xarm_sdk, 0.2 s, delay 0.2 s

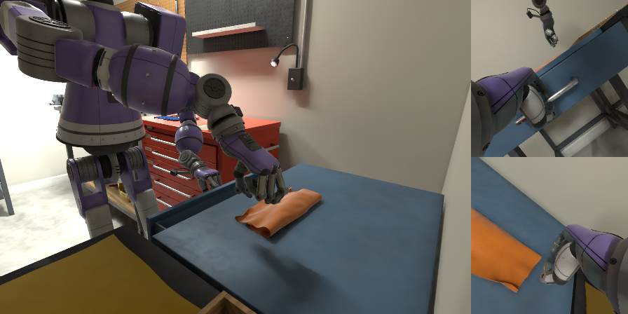R 609 -10 933, 0 0 -100, 100 7 0, 15, tips 18 26 106, 17 68 107, 6 44 74, -10 40 66. L 305 175 772, 62 -13 -78, -76 16 -63, 1, tips 18 -34 106, 18 -55 109, 7 -45 63, -10 -43 56. Base. Camera 865 -380 1156, -62 73 -28, 76 65 1
right.set_servo_cartesian([609.1, -10.2, 933.1, -179.9, -0.1, 93.8])
right.set_gripper_position(135)
right.move_thumb(17.6, 25.6, 106.1)
right.move_index(17.4, 68.2, 107.4)
right.move_middle(6.0, 43.5, 74.3)
right.move_ring(-9.8, 40.3, 66.0)
left.set_servo_cartesian([304.6, 175.5, 771.5, -141.0, 0.0, -102.0])
left.set_gripper_position(10)
left.move_thumb(17.9, -33.9, 106.4)
left.move_index(18.5, -55.3, 108.8)
left.move_middle(6.5, -44.9, 62.7)
left.move_ring(-10.0, -42.9, 55.7)
base.move(0.0, 0.0, 0.0)

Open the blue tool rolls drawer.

right.set_servo_cartesian([608.8, -10.2, 933.1, -179.9, -0.1, 93.8])
right.set_gripper_position(137)
right.move_thumb(17.7, 25.2, 106.1)
right.move_index(17.4, 68.1, 107.4)
right.move_middle(6.0, 43.6, 74.4)
right.move_ring(-9.8, 40.3, 66.1)
left.set_servo_cartesian([237.0, 175.4, 771.4, -140.9, 0.0, -102.0])
left.set_gripper_position(0)
left.move_thumb(18.0, -42.7, 101.5)
left.move_index(20.8, -43.9, 101.3)
left.move_middle(6.5, -44.7, 63.0)
left.move_ring(-10.0, -42.5, 56.2)
base.move(0.2, 0.1, 0.0)
